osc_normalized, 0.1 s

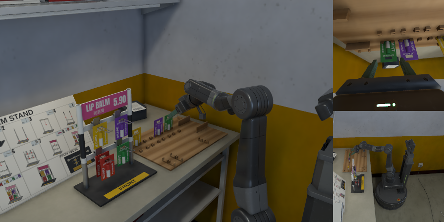R 591 -252 112, 73 -4 -68, 6 100 0, 65. Base. Camera -225 885 708, 56 -73 -38, -79 -61 1

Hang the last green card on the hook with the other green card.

[0.008, 0.000, -0.011, 0.000, 0.000, 0.000, -0.18, 0.000, 0.000, 0.000]
